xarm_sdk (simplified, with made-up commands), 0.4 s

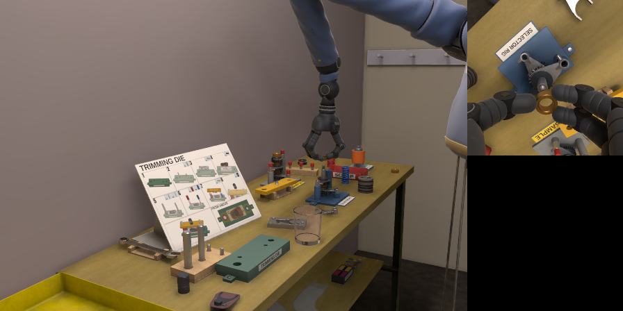R 451 -537 152, 6 -1 -100, 97 25 6, 17, tips 0 -21 157, 15 17 160, -15 20 160. Base. Camera 792 1245 573, 0 -98 -22, -100 1 -3
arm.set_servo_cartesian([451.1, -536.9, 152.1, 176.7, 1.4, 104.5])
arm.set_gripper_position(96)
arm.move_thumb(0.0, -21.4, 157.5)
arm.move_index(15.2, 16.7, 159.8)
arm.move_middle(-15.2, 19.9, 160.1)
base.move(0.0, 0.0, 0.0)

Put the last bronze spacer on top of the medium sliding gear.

arm.set_servo_cartesian([447.8, -536.5, 138.2, 178.0, 0.1, 103.8])
arm.set_gripper_position(13)
arm.move_thumb(0.0, -15.2, 155.0)
arm.move_index(15.2, 10.8, 156.1)
arm.move_middle(-15.2, 13.0, 157.1)
base.move(0.0, -0.1, 0.0)
